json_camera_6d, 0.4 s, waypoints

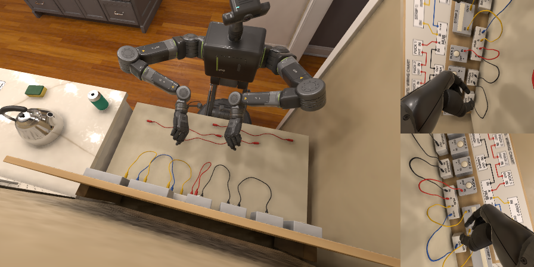R -115 33 931, -46 77 44, 38 62 -69, 10, tips 16 29 124, 15 64 126, 6 44 74, -10 40 66, -21 39 59. L 176 61 939, 40 84 37, 66 -55 52, 9, tips 15 -30 124, 16 -64 126, 7 -44 74, -10 -40 66, -22 -39 60. Base. Camera 1013, -4 -41 -91
{"right": {"position": [-0.115, 0.033, 0.931], "rotation": [0.803, 0.145, 0.579, 0.382, 0.620, -0.685], "gripper": 0.010, "thumb": [0.016, 0.029, 0.124], "index": [0.015, 0.064, 0.126], "middle": [0.006, 0.044, 0.074], "ring": [-0.010, 0.040, 0.066], "little": [-0.021, 0.039, 0.059]}, "left": {"position": [0.176, 0.061, 0.939], "rotation": [-0.640, -0.035, 0.768, 0.656, -0.546, 0.522], "gripper": 0.009, "thumb": [0.015, -0.030, 0.124], "index": [0.016, -0.064, 0.126], "middle": [0.007, -0.044, 0.074], "ring": [-0.010, -0.040, 0.066], "little": [-0.022, -0.039, 0.060]}, "base": [0.000, 0.000, 0.000]}

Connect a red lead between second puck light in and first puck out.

{"right": {"position": [-0.106, 0.012, 1.024], "rotation": [0.752, 0.314, 0.580, 0.078, 0.831, -0.551], "gripper": 0.010, "thumb": [0.016, 0.029, 0.124], "index": [0.015, 0.064, 0.126], "middle": [0.006, 0.044, 0.075], "ring": [-0.010, 0.040, 0.066], "little": [-0.021, 0.039, 0.060]}, "left": {"position": [0.283, 0.031, 1.002], "rotation": [-0.674, 0.204, 0.710, 0.283, -0.817, 0.503], "gripper": 0.008, "thumb": [0.016, -0.030, 0.124], "index": [0.016, -0.064, 0.126], "middle": [0.007, -0.044, 0.074], "ring": [-0.010, -0.040, 0.066], "little": [-0.021, -0.039, 0.059]}, "base": [0.000, 0.000, 0.000]}
